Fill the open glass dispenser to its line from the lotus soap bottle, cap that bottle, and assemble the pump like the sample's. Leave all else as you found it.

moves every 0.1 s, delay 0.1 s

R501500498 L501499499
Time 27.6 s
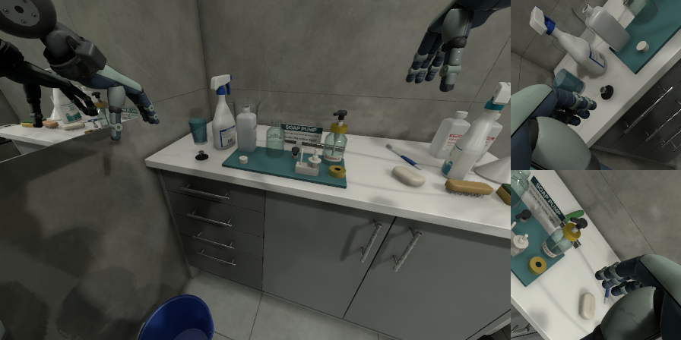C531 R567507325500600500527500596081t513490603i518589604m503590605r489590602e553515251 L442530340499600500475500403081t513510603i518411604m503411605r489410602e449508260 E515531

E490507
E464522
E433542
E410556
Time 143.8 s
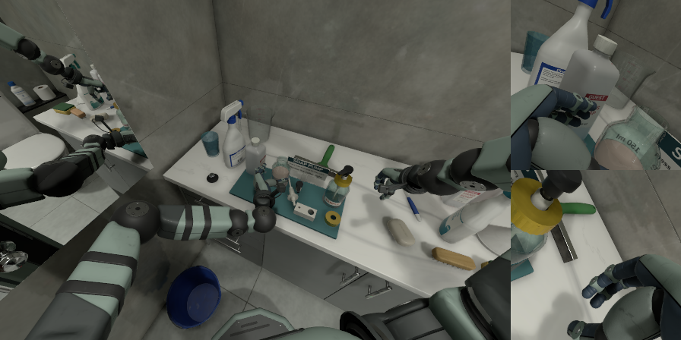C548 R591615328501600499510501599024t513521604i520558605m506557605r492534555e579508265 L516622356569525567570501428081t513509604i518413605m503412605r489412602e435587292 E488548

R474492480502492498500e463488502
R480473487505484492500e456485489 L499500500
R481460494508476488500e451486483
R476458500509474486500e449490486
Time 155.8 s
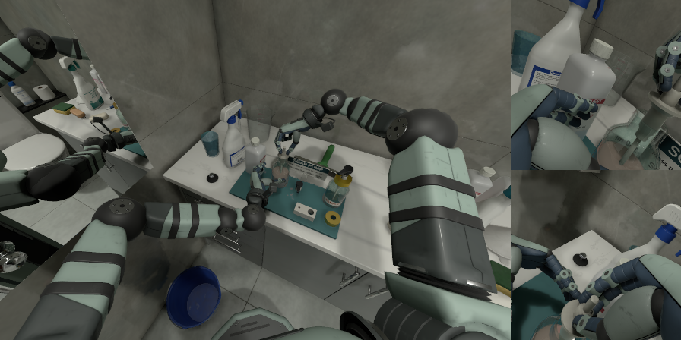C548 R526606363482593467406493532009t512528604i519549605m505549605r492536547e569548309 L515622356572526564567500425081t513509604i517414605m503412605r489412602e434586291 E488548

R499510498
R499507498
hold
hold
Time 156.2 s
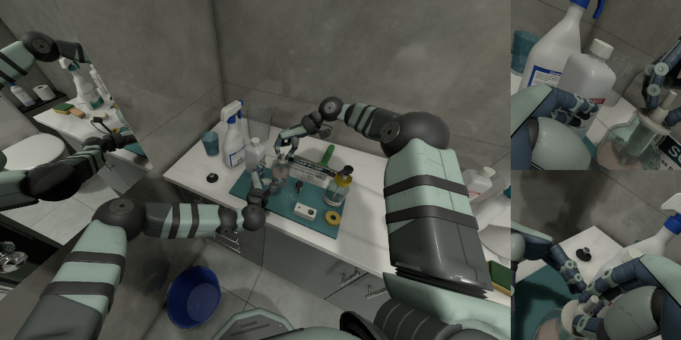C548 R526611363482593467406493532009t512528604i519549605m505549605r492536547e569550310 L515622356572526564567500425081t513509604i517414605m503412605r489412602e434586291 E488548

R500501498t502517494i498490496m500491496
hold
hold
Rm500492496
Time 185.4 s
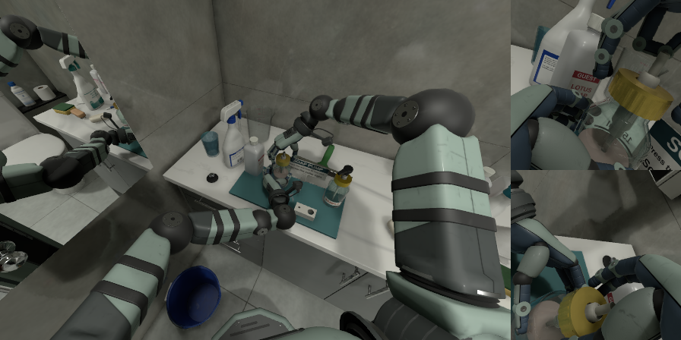C548 R526614363500600500401500486057t513505605i520574605m505574606r492534555e565539306 L524629363552525582584501446060t515496605i519423605m504423605r490424602e456597290 E488548

R499499499501503500500t500509500i500491500m500490500
R499499499501504500500t500510500i500496500m500495500
R500500499500507499500t500499500i500495500m500499500
R500500499500513499500t500503500i500498500m500496499
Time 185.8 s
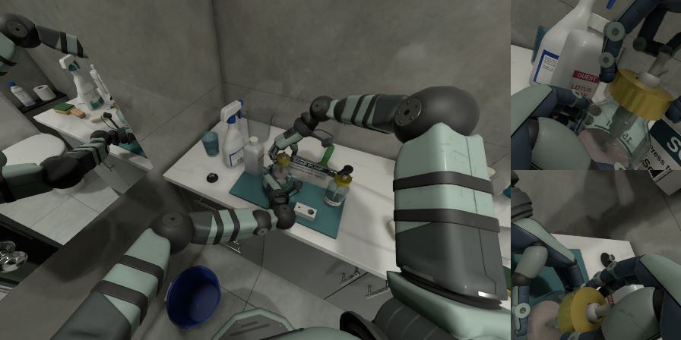C548 R526614363500600501400500490044t513510605i520567606m505567606r492534555e565537306 L524629363552525582584501446060t515496605i519423605m504423605r490424602e456597290 E488548

R500500499500528500500t501513498i499493499m500490497r500500498
R500500500500543500500t502525495i499489498m500486496
R501499500501550499500t503527494i499487498m500485496r500500497
R501499500501551499500t503527493i499485497m499483495
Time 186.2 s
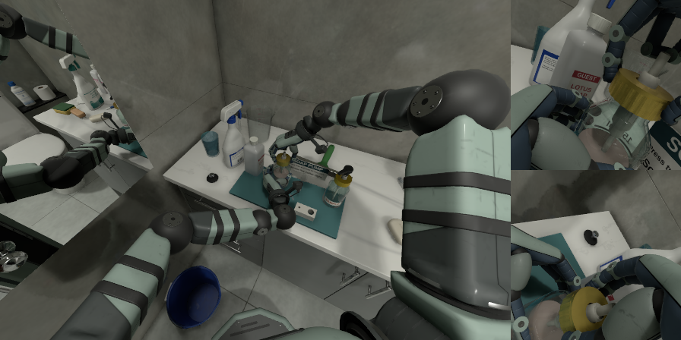C548 R526614363500600499404500528042t512512605i520565605m505567605r492534554e565529300 L524629363552525581584501446060t515496605i519423605m504423605r490424602e456597290 E488548

R501499500501552499500r500500498
R501499500501552500500i498485497m499482495r500500498
R501499499501552500500r500500498
R501499499501551499500
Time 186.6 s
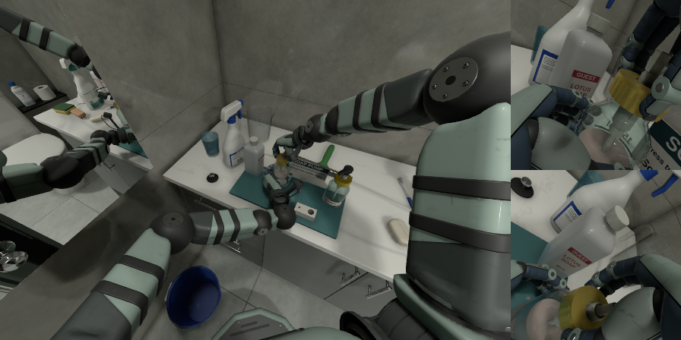C548 R525614363500600500448500586041t514513605i521565605m505567605r492534552e557519293 L524629363552525581584501446060t515496605i519423605m504423605r490424602e456597290 E488548

R501499500500552499500r500500498
R500499500500552500500
R500499499501552500500
R500499499501553500500t499527493m499484495r500501498
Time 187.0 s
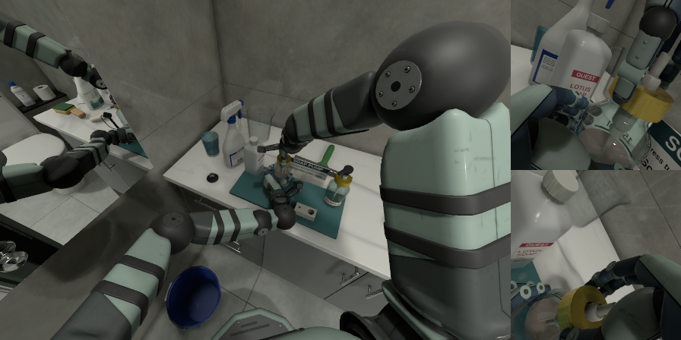C548 R526614364500600499519501598041t515512605i521565605m505566605r492534549e539518290 L525629363553525581584501446060t514496605i519424605m504423605r490424602e456597290 E488548

R500499499500553500500
R499499499500553500500
R499499498500553500500
R499499497500549500500t499526494i498487498m500485496r499501499
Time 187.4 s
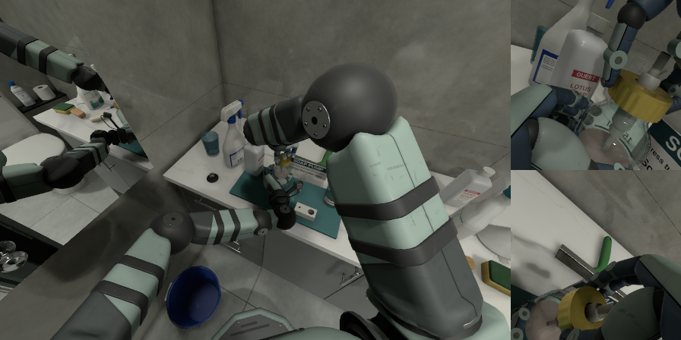C548 R526614364500600500580500560041t514512605i521564605m505566605r492535548e524528293 L524629363553525581584501446060t514496605i519423605m504423605r490424602e456597290 E488548

R498499497500531500500
hold
Rt500524494i498488497m500485496
Rt500523495m500486496
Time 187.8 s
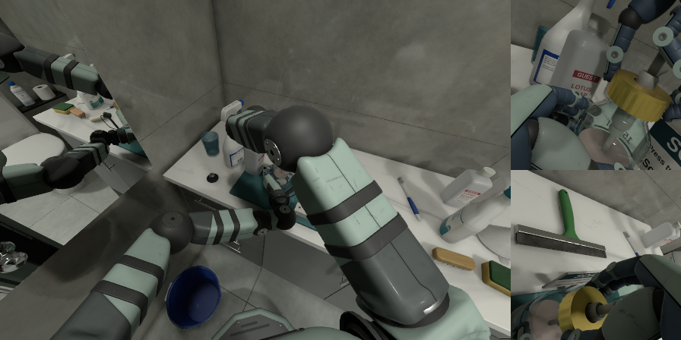C548 R526614364500600500599500517041t513512605i520564606m505566606r491536547e516540297 L524629363552525581584500446060t515496605i519423605m504423605r490424602e456597289 E488548

Rt500522495
Rt500524495i499488498
hold
Rt500512498i499494499m500493498
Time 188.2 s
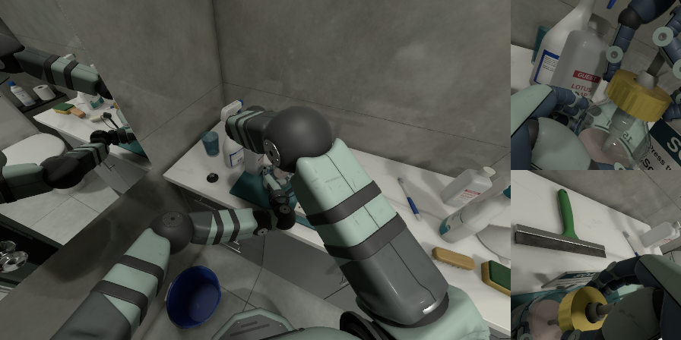C548 R526614364500600500599500517041t513511604i520564605m506566606r491536547e516540297 L524629363552525581584501446060t515496605i519423605m504423605r490424602e456597290 E488548

R499499498500498501500t500499500i499500500m499500500
R499499498500496501500i499501500m500501500
R499499498499495500500
R499500498499493500500t499500500i500501500m500501500
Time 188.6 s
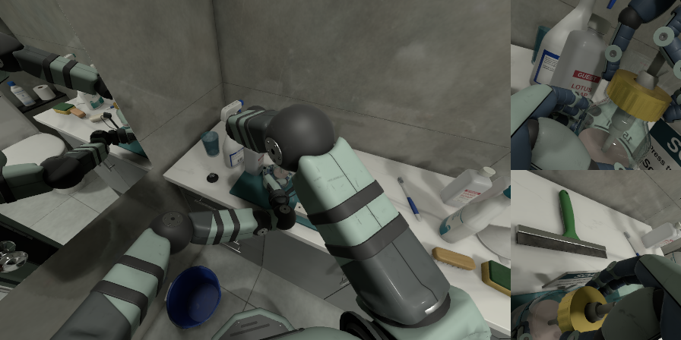C548 R526614364500600501598500518045t514510605i520566605m506568606r491536547e517539297 L524629363552525581584500446060t515496605i519423605m504423605r490424602e456597290 E488548

R499500499499491500500t499499500i500501500m500501500
R500499499499479500500t499494500i500505500m500505500r500500501
R501499499500462500500t499494500i500508500m500507500r500499504
R500498498500451500500t499496500m500505500
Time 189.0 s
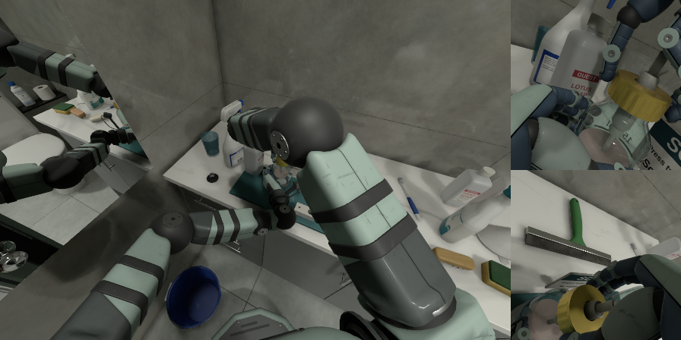C548 R526614364500600499594500534048t513508605i520568605m506570606r491536547e519535296 L524629363552525581584500446060t515496605i519423605m504423605r490424602e456597290 E488548

R500499498500448500500i500503500r500499504
R500500498500448500500m500499500r500499504
R500500499500449500500t500501500r500499504
R499500499499449500500r501499504
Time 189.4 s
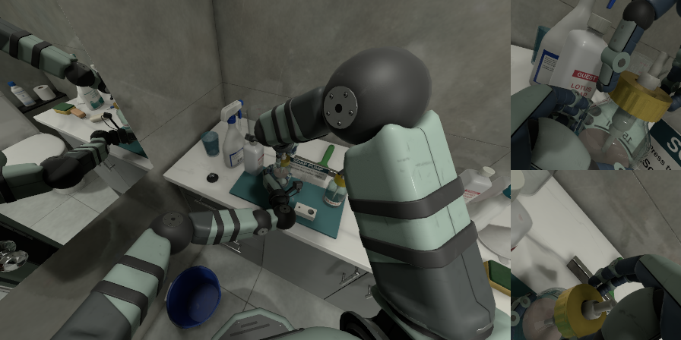C548 R526614364500600499548501588058t513504605i520575606m506574606r491535552e532521291 L524629363552525581584501446060t515496605i519423605m504423605r490424602e456597290 E488548

R500500499499449500500
R500500499499448500500
R500499499500448500500
R499500499500448500500
